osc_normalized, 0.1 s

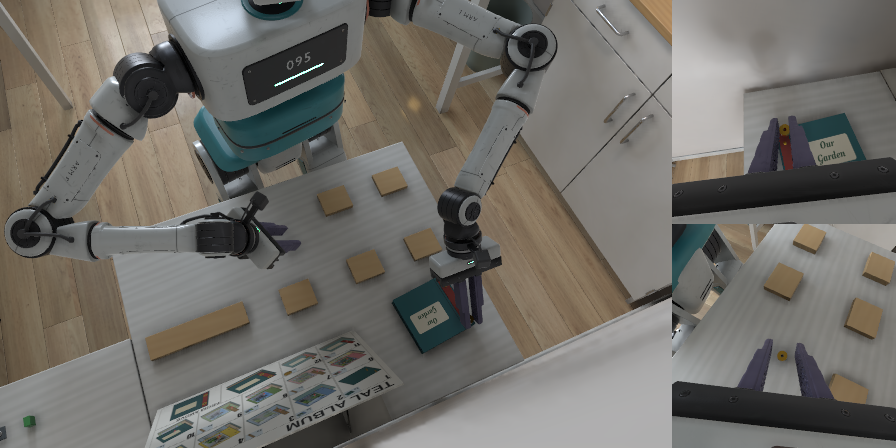R 279 -121 40, -8 55 -83, 99 15 0, 36. L 640 104 61, 63 -12 -77, -19 -98 0, 16. Base. Camera 681 -284 1024, -34 25 -90, 54 84 3

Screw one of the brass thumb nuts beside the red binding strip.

[0.000, 0.000, 0.000, 0.000, 0.000, 0.000, 0.43, 0.000, 0.000, 0.000, 0.000, 0.000, 0.000, 0.86, 0.000, 0.000, 0.000]
